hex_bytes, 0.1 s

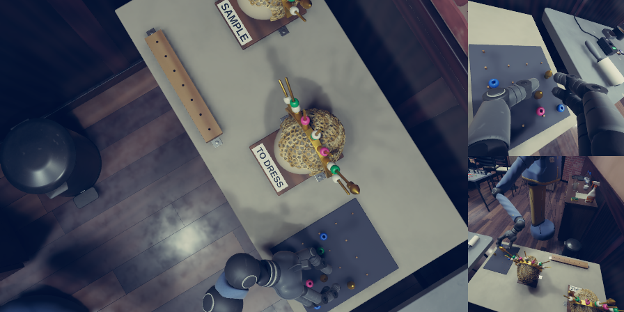R 207 1442 -164, 78 61 -14, 10 -33 -94, 26, tips 0 -25 177, 15 23 178, -15 23 178. Base. Camera 1520, -1 100 9, 100 1 0

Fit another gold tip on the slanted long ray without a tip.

7AC7DF845800800800D4C800800800800800800800800800800800800
